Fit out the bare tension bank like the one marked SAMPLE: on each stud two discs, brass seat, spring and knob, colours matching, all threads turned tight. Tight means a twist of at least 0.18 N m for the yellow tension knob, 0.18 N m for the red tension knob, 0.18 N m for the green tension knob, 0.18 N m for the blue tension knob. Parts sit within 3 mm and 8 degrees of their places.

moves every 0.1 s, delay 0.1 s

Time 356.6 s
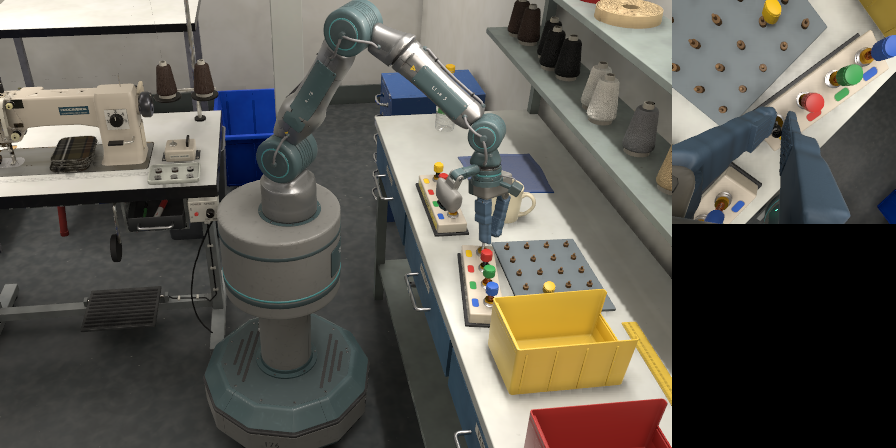C534 R594742579509598481417496445012e515631629

hold
hold
R499502501
R499505501
R499509501
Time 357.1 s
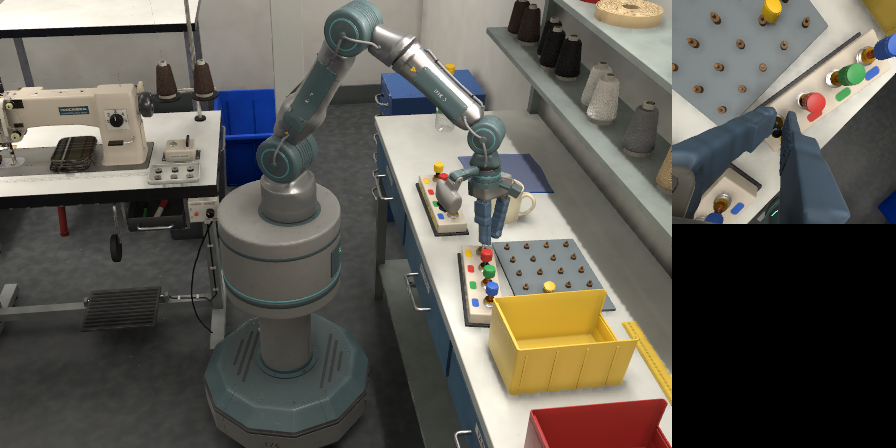C534 R594743579509598481417497445012e516631628

R499512501
R499511501
R499507501500500500510
R499502501500500500507
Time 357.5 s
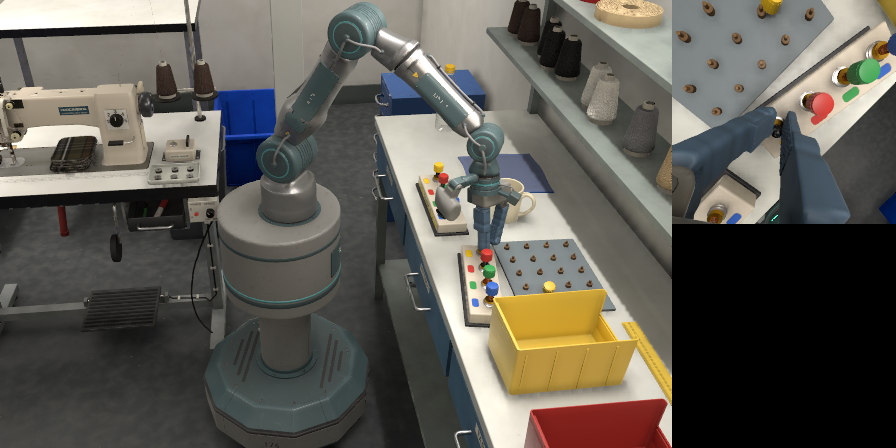C534 R594747579509598481417496445012e518633627

hold
hold
hold
R499498500
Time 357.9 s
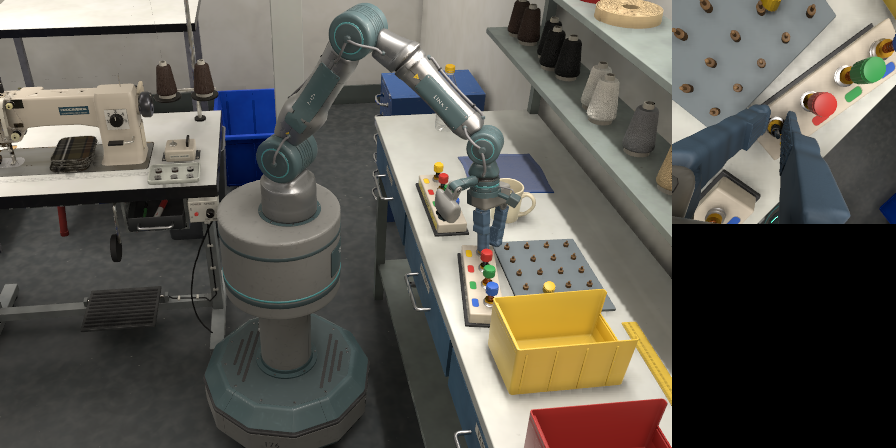C534 R594748579508598481417496445019e518633627

R498498499
hold
hold
R499498501
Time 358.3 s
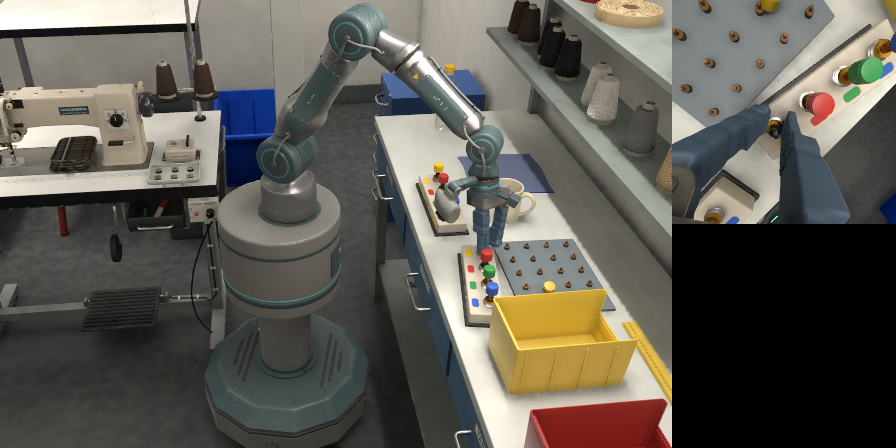C534 R594748578509598481417496445019e518633627

hold
R499497501
R499494501
R499488501
R500481500500501500500
R502476499500503500500
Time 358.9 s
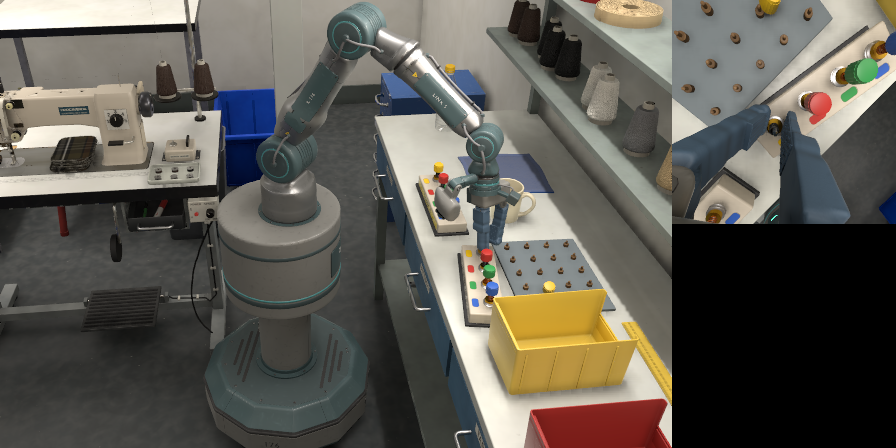C534 R594745578509598481416496445019e516631628

R507479495501506501500
R513486490502511501504
R520495484503517502500
R525500480503521502510
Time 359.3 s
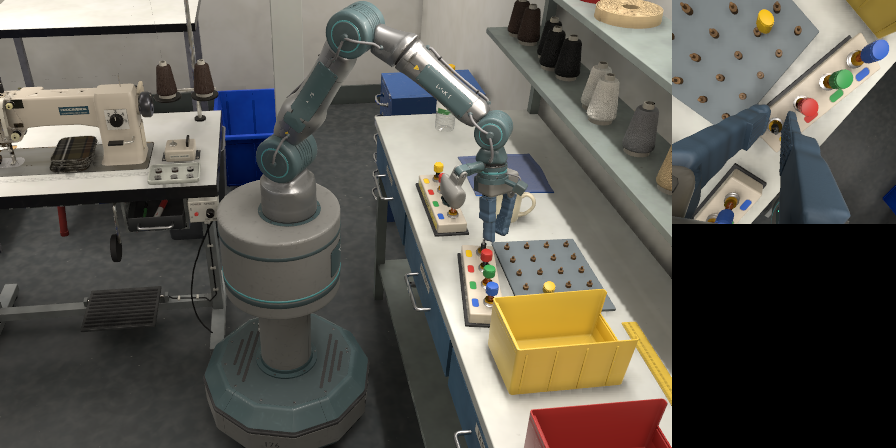C534 R598738575505598482411496456022e520634625

R531506475504526502500
R534511472505529502503
R535515472505530501500
R533516474505528500500
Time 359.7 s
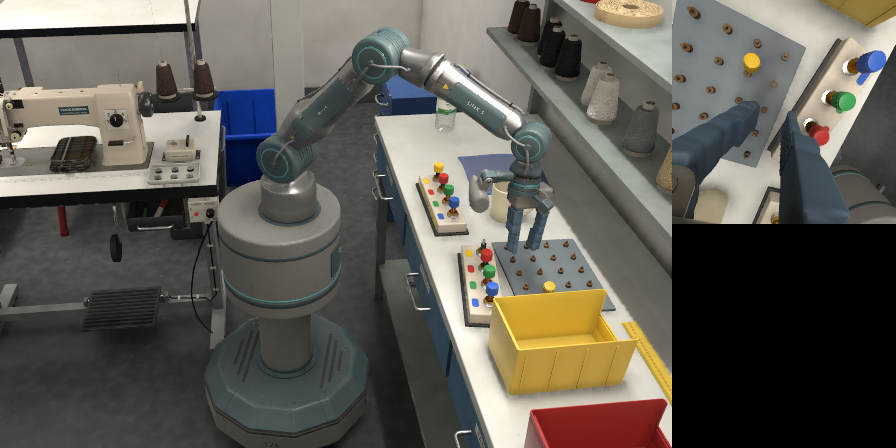C534 R612741564495599489400494492032e538651614

R526515478504523499500
R520514483503518499500
R513511490502511499500
R508509494501506499500
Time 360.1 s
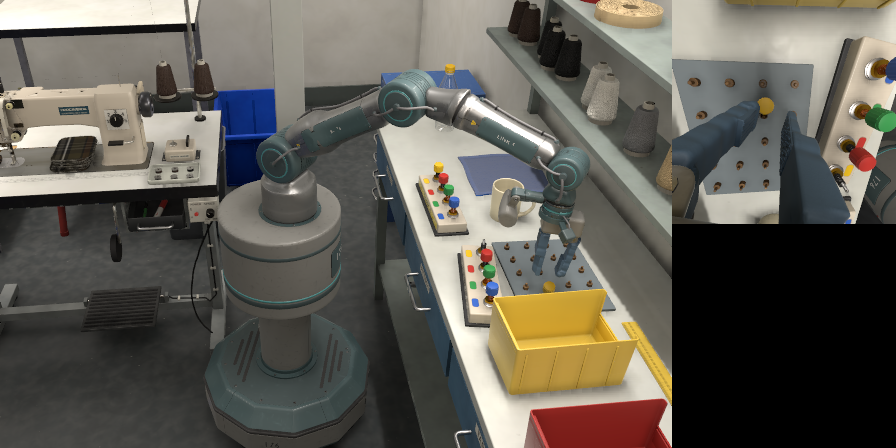C534 R623748556493600497403493523032e547668605

R503506498500503499500
R501503500
R500501501
R499500501
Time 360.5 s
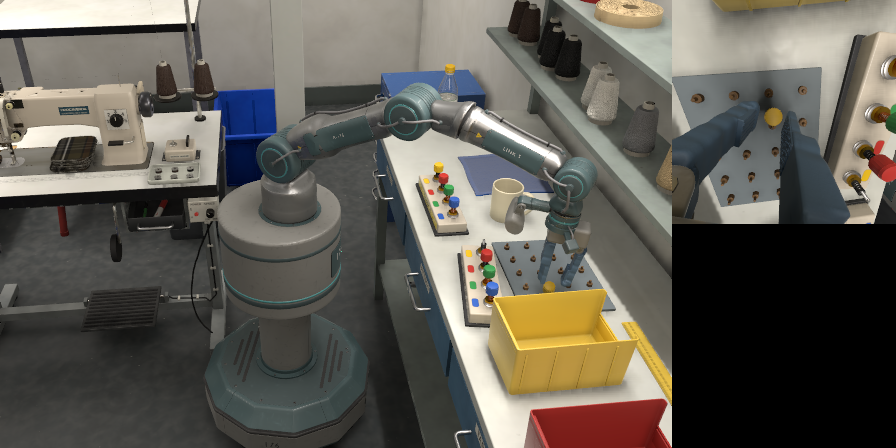C534 R624751554493600498404494527032e549670604

hold
hold
hold
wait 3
R499499502501502499500
